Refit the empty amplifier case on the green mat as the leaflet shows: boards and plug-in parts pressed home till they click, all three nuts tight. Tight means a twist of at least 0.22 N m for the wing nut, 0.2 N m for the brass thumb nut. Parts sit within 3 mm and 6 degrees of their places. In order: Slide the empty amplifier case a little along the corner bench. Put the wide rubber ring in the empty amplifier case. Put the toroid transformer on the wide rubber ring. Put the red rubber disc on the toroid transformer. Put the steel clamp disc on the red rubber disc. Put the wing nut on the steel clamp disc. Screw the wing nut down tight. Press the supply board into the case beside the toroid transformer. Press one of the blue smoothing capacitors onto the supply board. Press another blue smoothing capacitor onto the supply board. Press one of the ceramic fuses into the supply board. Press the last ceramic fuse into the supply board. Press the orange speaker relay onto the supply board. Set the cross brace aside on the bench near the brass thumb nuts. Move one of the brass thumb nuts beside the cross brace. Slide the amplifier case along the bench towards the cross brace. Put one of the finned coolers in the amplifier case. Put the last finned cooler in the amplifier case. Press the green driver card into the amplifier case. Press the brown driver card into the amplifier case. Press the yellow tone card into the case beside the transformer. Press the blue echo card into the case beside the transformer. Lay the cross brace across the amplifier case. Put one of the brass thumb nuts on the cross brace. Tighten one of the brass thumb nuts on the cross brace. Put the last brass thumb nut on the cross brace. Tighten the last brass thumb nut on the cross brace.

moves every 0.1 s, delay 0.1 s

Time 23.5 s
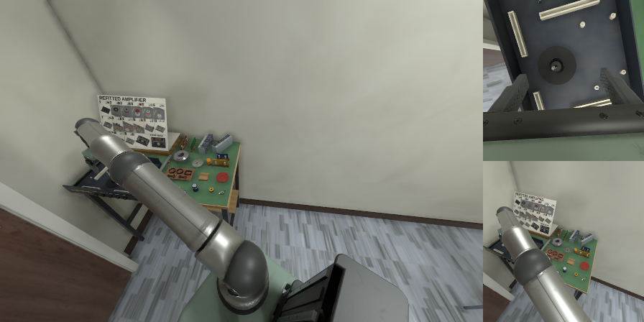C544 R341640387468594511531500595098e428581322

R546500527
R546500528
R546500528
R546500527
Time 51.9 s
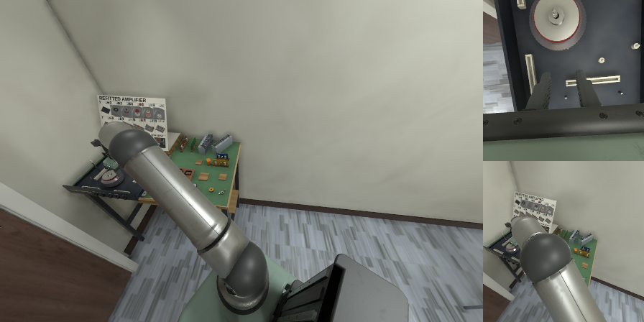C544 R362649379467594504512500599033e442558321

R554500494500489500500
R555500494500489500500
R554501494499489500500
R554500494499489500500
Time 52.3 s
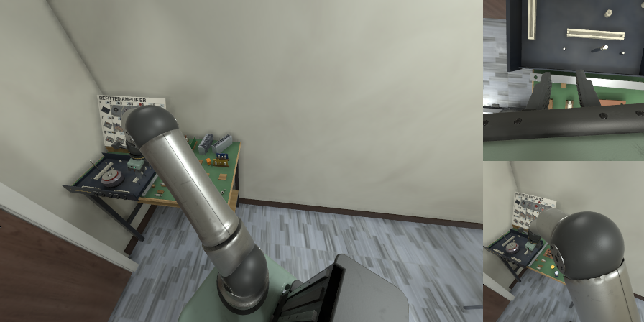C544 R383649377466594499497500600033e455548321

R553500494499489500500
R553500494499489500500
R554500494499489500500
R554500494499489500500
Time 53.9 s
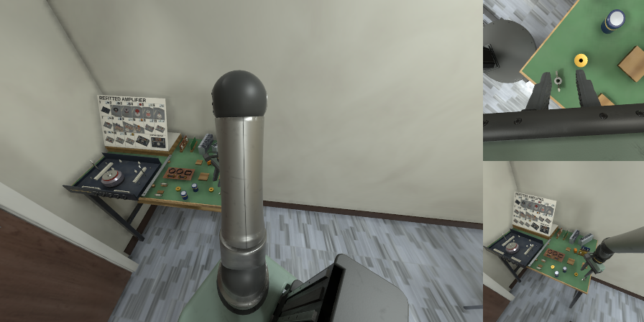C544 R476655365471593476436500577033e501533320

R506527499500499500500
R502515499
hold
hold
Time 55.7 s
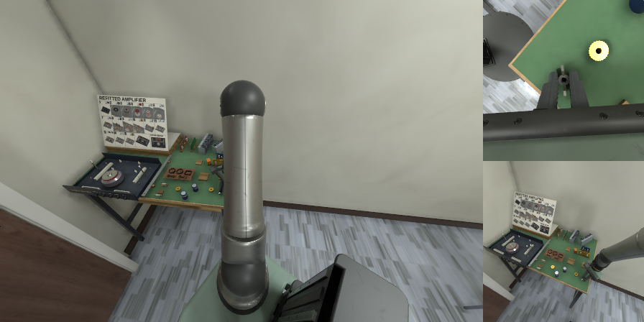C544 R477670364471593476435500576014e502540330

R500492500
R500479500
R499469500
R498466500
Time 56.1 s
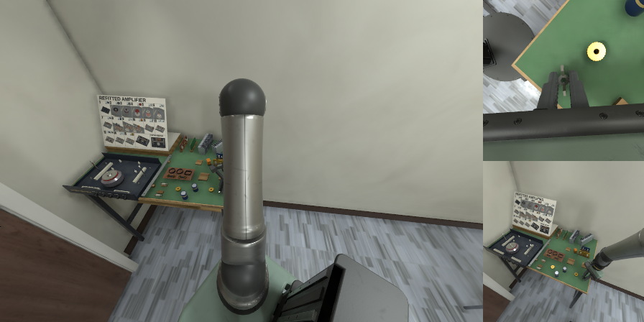C544 R477664364471593476435500576014e501536324

R493466501500501500500
R485466502500503500500
R473472503499505500500
R460481504499506500500
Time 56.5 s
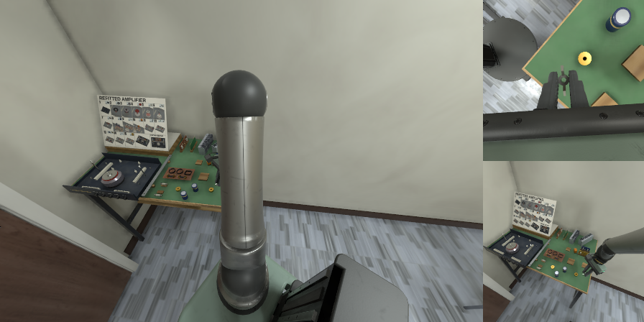C544 R473651365471593477437500578014e499531316

R451490506500508500500e489500500
R448496506500509500500
R447500507500509500500
R446501506501509501500
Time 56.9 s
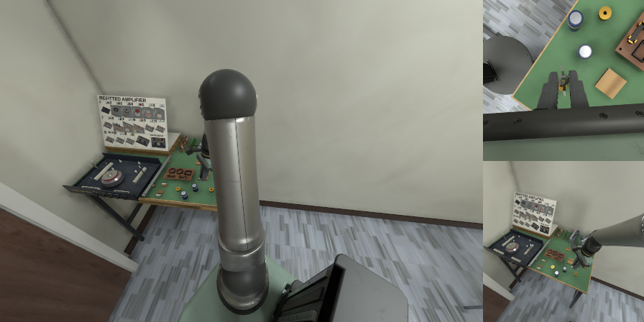C544 R450645368469593480448501585014e492532317

R446500506501510501500
R446500507500510500500
R446500507500509500500
R447500506501509501500
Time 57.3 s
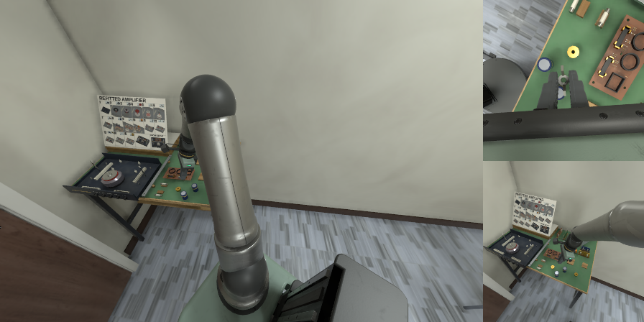C544 R429646370466593484459501591014e485534319

R447500506501509501500
R447500507500509500500
R447500507500509500500
R446500506501509501500
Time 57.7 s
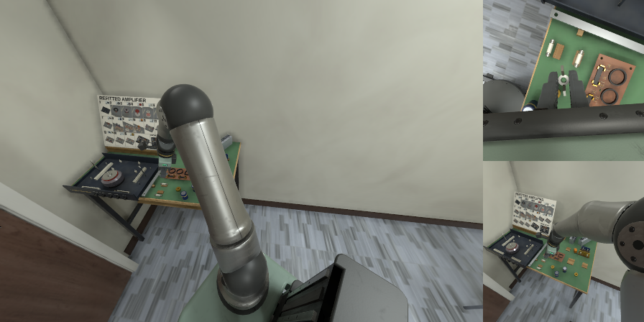C544 R406646373465593489472501596014e473539322

R447500506501509501500
R447500507500509500500
R447500507500510500500
R446500506501510501500e469524502
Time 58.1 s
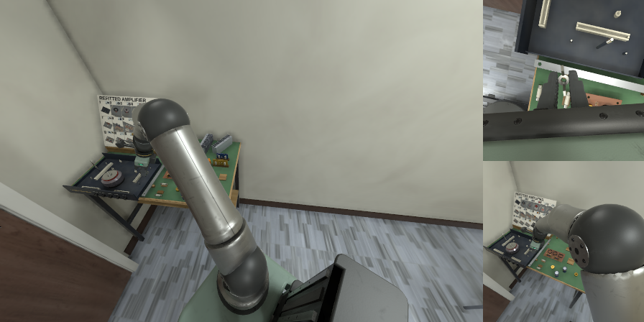C544 R382646377463593494485501599014e459547323

R447499507501509501500
R447500508500509500500
R447500507500509500500
R447500507501509501500
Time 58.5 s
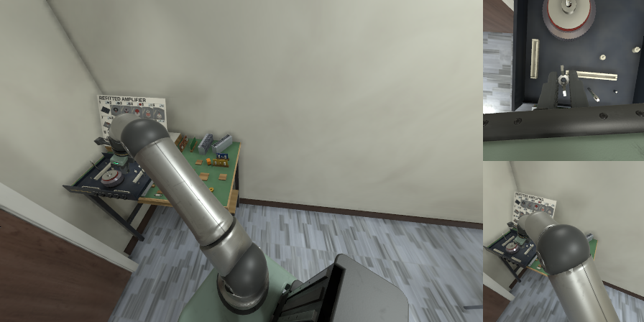C544 R355645380463593500501501600014e440564324

R451500507501509501500
R457501505500507500500
R471500503500505500500
R488500502
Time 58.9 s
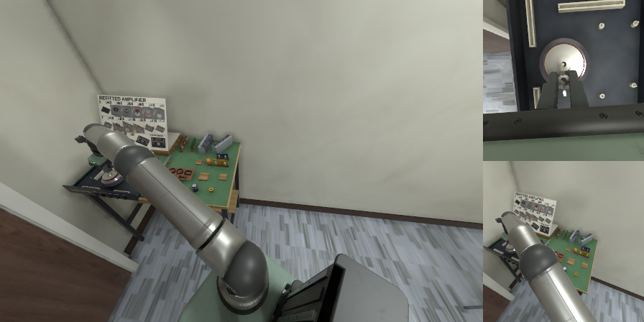C544 R337645382463593504512501599014e430580325

hold
hold
hold
R500503500
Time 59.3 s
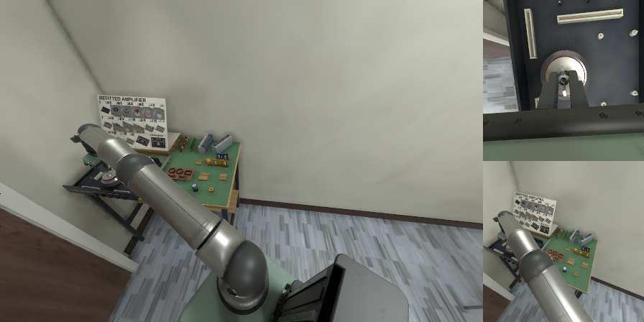C544 R334645383463593505514500599014e428585325

R500507500501500501500
R500509500
R500507500500500500500
hold
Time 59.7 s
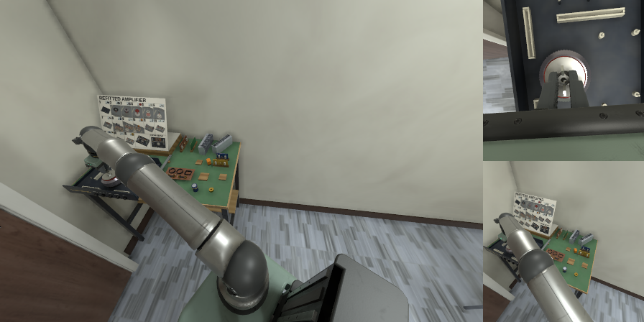C544 R334648383462592506514500599014e428584325

hold
hold
R500504500
R500508500
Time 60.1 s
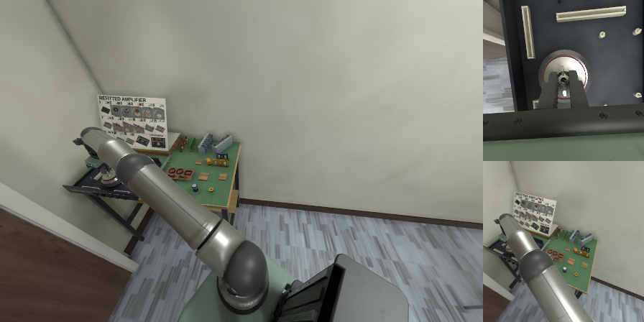C544 R334649383463593505514500599014e427585325

R500506500
hold
hold
R500502501500500500532
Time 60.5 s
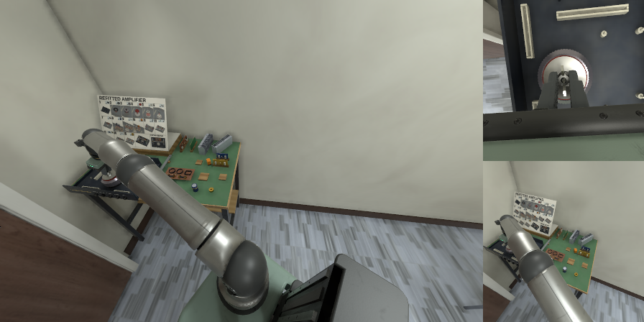C544 R334651383463593505514500599014e427586325

hold
hold
hold
R500499498
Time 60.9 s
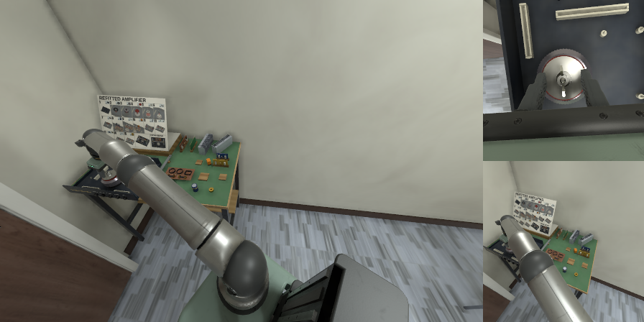C544 R334651383463593505514500599046e427586325

R500501493
R504501491
R512500491
R515499490
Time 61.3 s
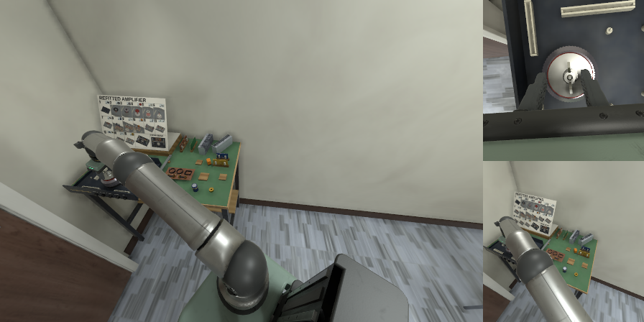C544 R335651380463593505514500599046e428582324

R512500486
R504501485
R497500485
R490500486
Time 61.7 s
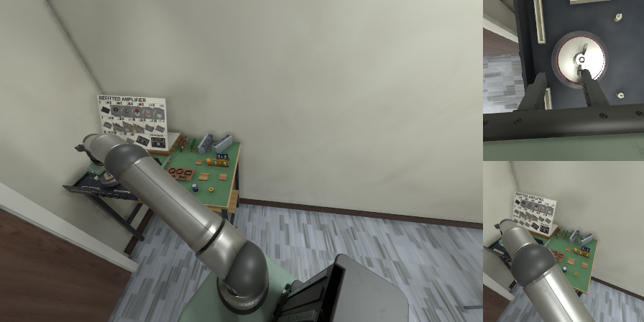C544 R339651375462592506515500599046e431572320

R484500489
R480500496
R479500503
R481500507
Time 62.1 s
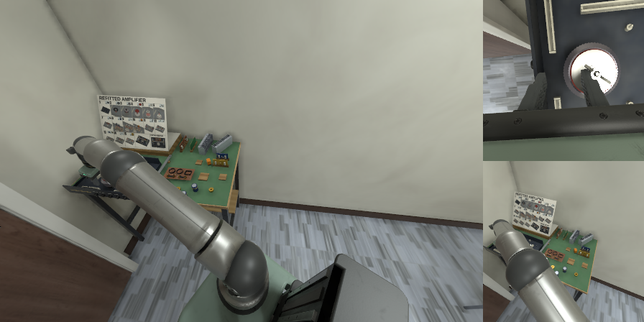C544 R332651372463593505515500599046e427576318

R487501513
R495500516
R501500516
R508500515
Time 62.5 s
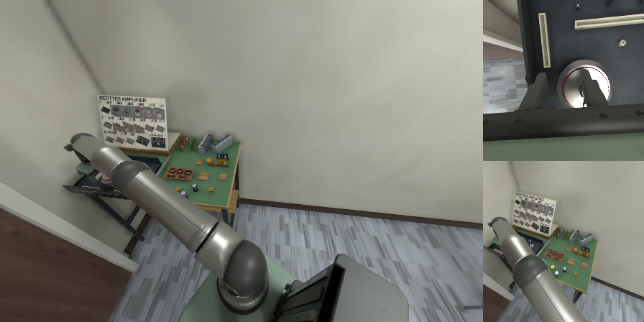C544 R328651376463593505514501599045e424589322

R515500514
R519500509
R521501501
R520501494
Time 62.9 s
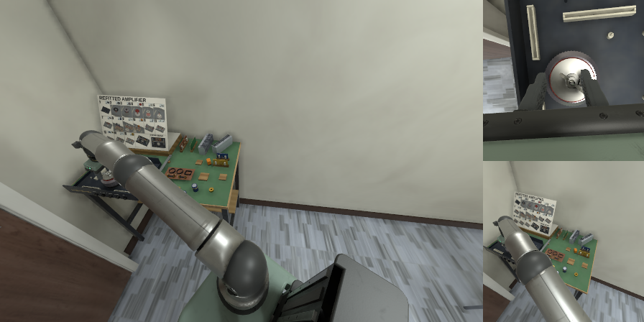C544 R334651380462592505514500599046e427585324

R515499487
R507500484
R500500484
R493500485
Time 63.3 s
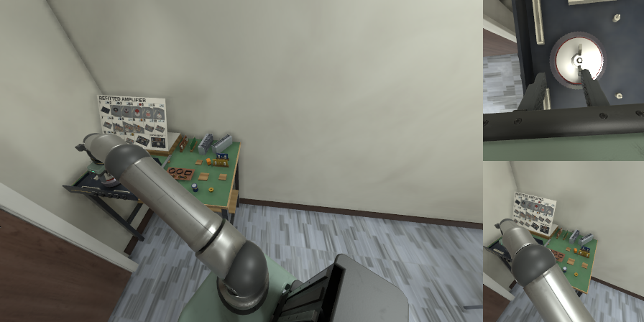C544 R339651375462592505514500599046e431573320

R487500487
R482500492
R479500499
R480500505
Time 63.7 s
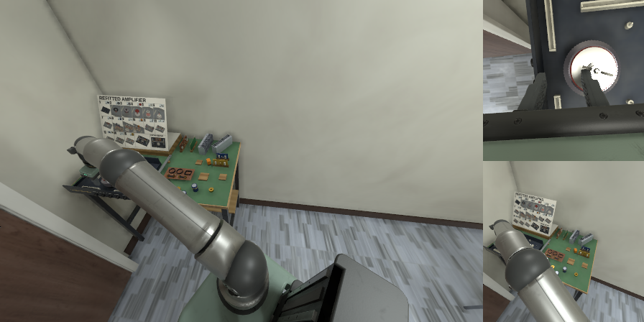C544 R333651371463593505515500599046e428575318

R483500511
R491501516
R499501517
R505500515
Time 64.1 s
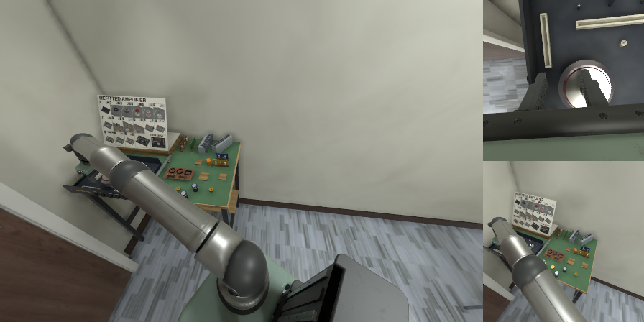C544 R328651376463593505514500599045e424588321

R512500514
R517500510
R520501503
R521501498
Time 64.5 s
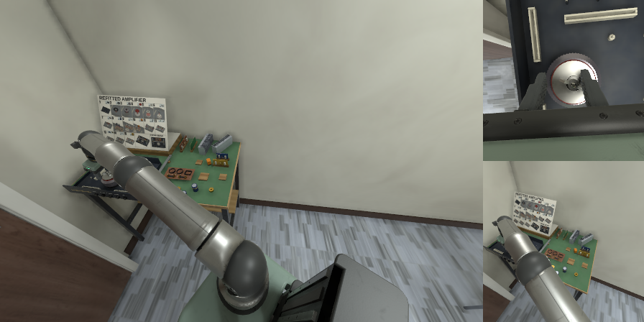C544 R334651380462592505514500599046e428583323

R519500492
R511499486
R504500483
R497500484
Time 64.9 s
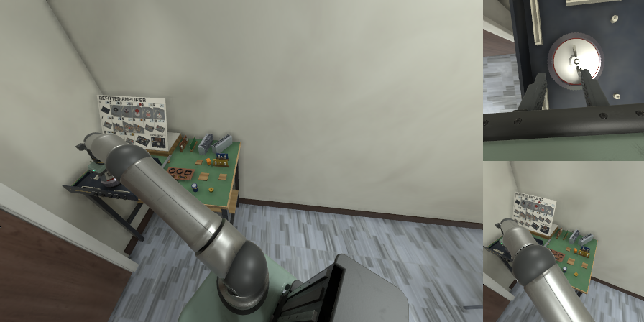C544 R339651376462592505514500599046e430574320

R489500485
R484500490
R480500495
R480500503
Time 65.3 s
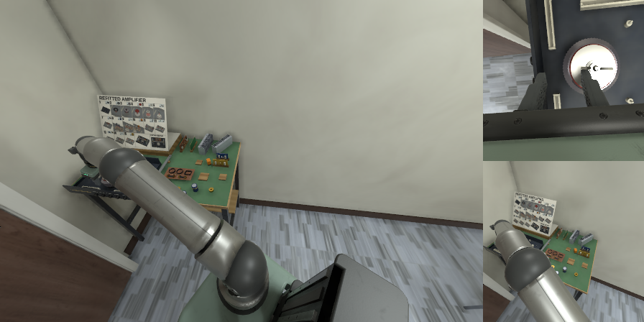C544 R334651371463593505515500599046e428574318

R480500507
R487501513
R495501516
R502500516
